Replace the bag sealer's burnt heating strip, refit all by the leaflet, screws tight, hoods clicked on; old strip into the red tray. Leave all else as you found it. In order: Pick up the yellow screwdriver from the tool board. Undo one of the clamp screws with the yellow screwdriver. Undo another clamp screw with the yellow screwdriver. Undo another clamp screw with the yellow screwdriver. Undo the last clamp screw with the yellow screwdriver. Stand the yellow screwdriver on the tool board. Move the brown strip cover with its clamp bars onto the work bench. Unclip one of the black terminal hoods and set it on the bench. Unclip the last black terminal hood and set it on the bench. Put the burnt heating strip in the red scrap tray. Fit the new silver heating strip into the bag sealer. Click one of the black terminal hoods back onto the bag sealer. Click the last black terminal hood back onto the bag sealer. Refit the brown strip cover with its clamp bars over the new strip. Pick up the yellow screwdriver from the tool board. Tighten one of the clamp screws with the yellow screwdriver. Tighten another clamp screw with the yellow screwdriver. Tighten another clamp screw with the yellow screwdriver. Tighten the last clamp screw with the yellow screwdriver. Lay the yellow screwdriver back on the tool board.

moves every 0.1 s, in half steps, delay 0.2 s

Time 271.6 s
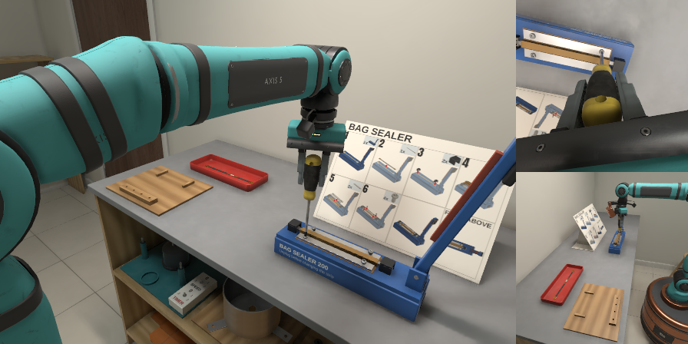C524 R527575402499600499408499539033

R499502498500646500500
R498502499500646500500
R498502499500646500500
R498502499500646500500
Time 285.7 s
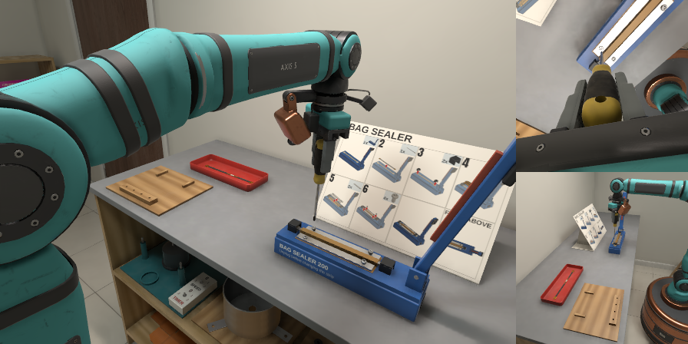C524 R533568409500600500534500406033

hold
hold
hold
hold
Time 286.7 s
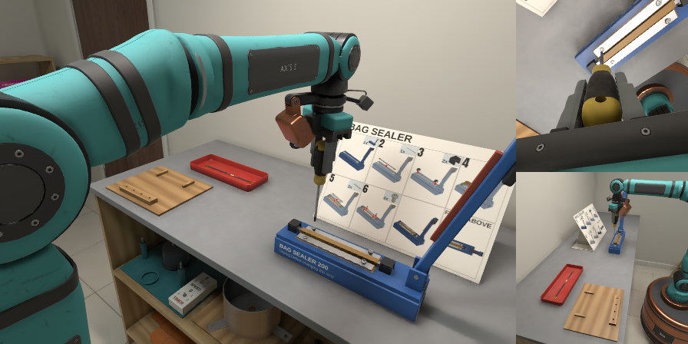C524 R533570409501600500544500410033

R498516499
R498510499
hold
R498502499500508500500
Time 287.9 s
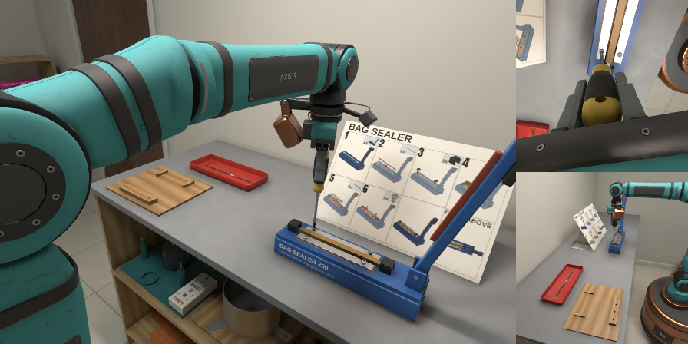C524 R533574409500600499458500409033

R499502499500650500500
R498502499500650500500
R498502499500648500500
R498502500500648500500
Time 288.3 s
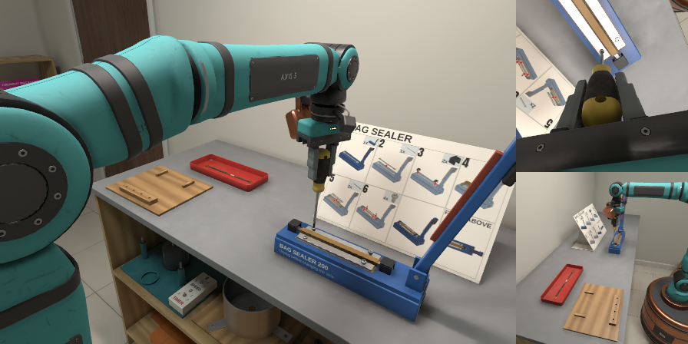C524 R533574410500600499405500470033

R498502500500648500500
R498502498502650500500
R497502499500650500500
R499502498500650500500
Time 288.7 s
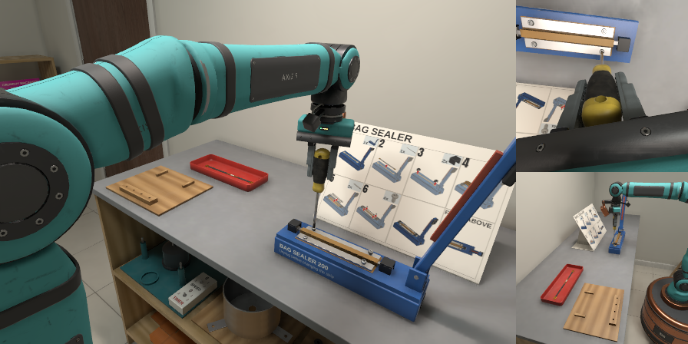C524 R533574410499600499413500550033

R500502500500650500500
R500502500500650500500
R498502499500648500500
R498502500500648500500
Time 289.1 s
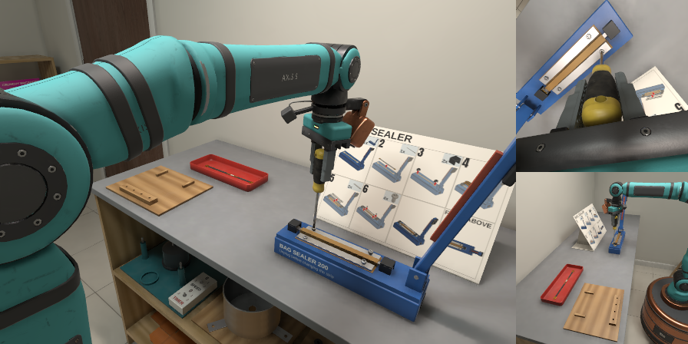C524 R533574410499600500479500598033

R498502498500648500500
R499502498500650500500
R499502498500650500500
R499502498500650500500
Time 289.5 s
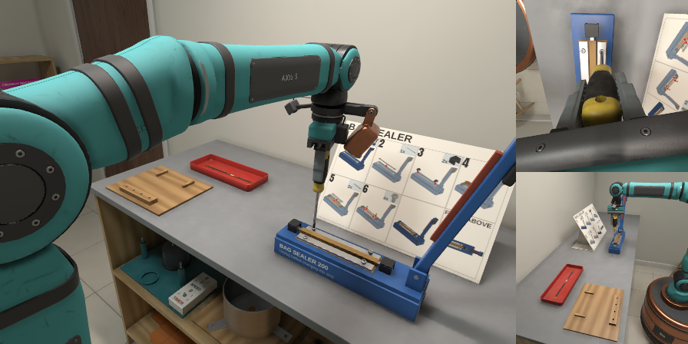C524 R533574410500600500557500582033

R498502499500650500500
R498502499500650500500
R499502498500648500500
R498498498500616500500
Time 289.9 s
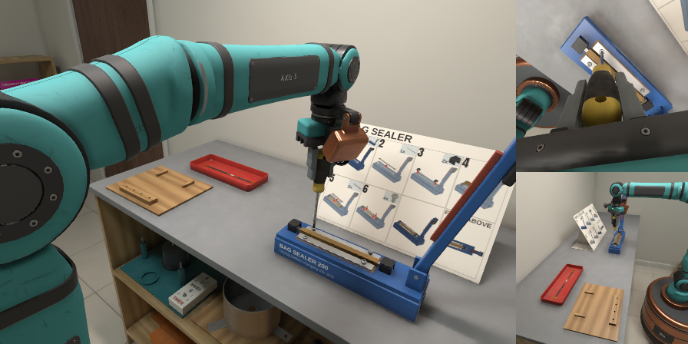C524 R533574410500600501599500513033

R500492498
R499488498500498500500
R499488498500434500500
R497492499502388499500
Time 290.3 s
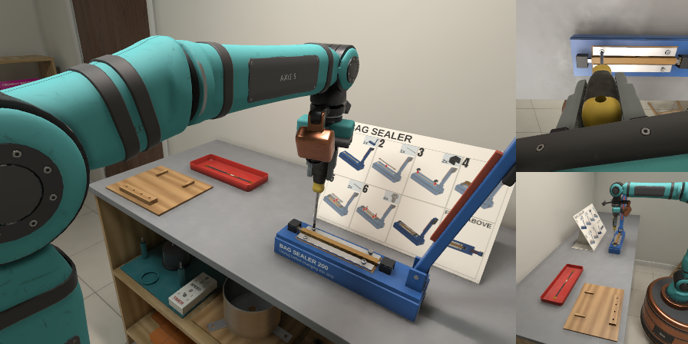C524 R533574410500600500589500455033

R497498499500368500500
R498500498500360500500
R498500498500358500500
R498498500500358498500
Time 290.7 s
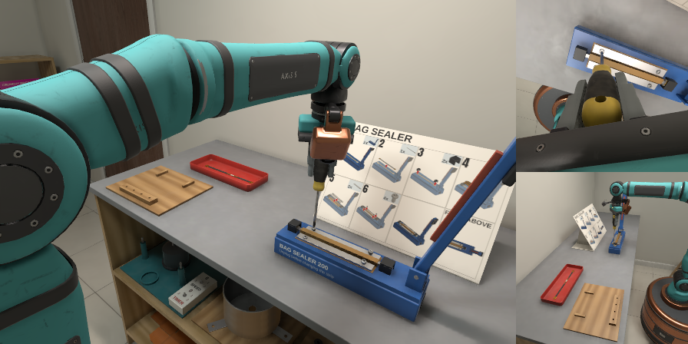C524 R533573410500600501599500512033

R498498499501356498500
R498498499501356498500
R499498499500356500500
R497496499500356500500
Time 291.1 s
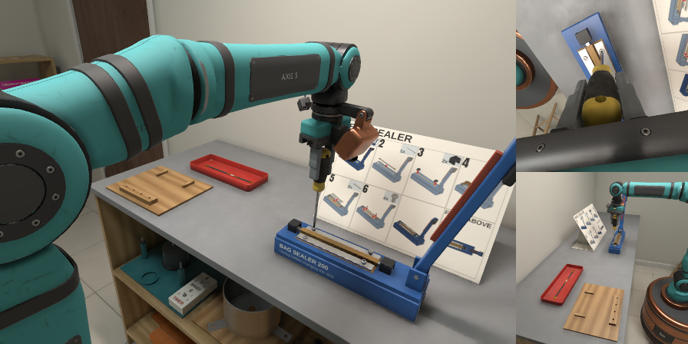C524 R533574410500600500561500579033

R497496499500356500500
R498496498500356500500
R498498498500356500500
R498498499502356501500
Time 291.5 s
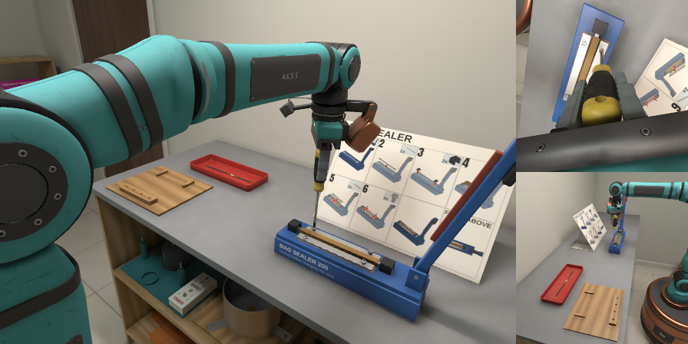C524 R533574410499600500484500599033

R496498498502356501500
R497496498500358500500
R497496497500358500500
R497496499500356500500
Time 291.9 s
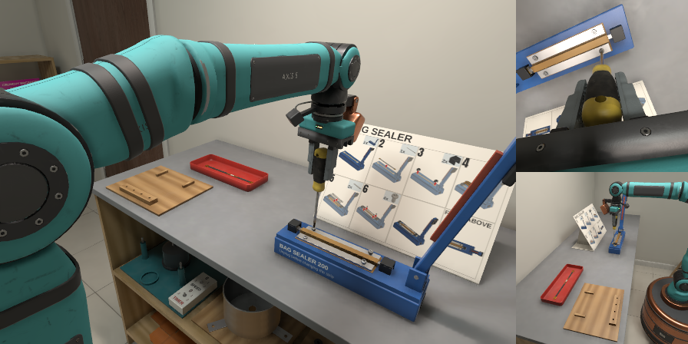C524 R533574410499600500418500557033

R497498499500356500500
R498498498500356500500
R498498498500356500500
R499496498500356500500
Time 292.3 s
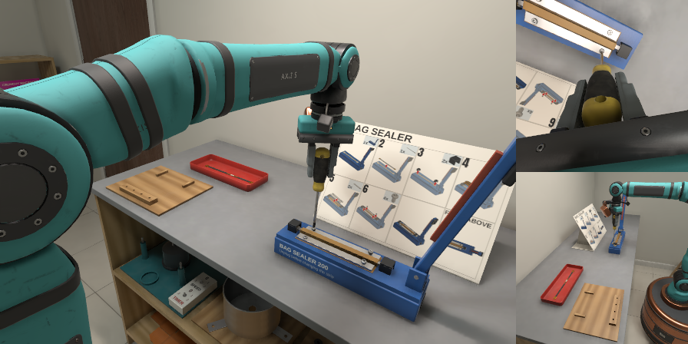C524 R533574410500600499402500480033

R498496499500356500500
R498500499500380500500
R499504498500424500500
R499506498498464501500
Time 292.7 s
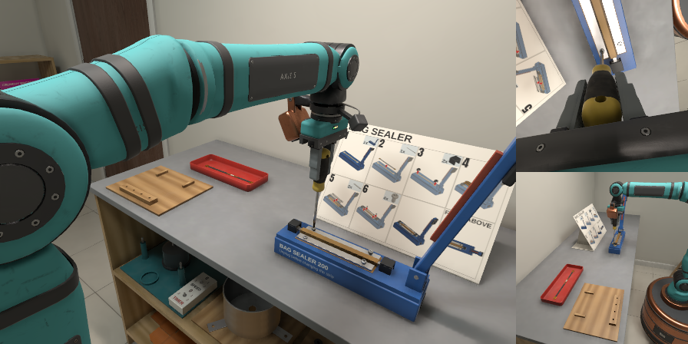C524 R533574410500600500438500421033

R497506499
hold
hold
hold
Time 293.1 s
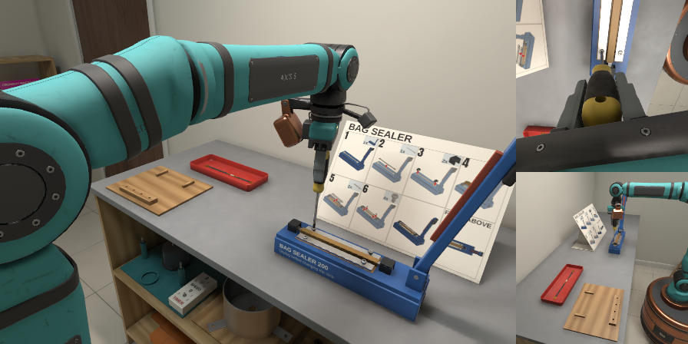C524 R533574410500600499468499405033

R497502499500546500500
R497502499500590500500
R497502499500628500500
R499502498500640500500
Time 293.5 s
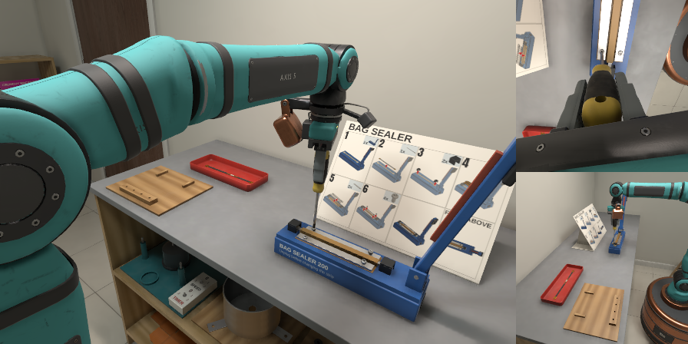C524 R533574410501600499464500407033

R499502498500644500500
R498502499500646500500
R498502499500646500500
R498502499500646500500
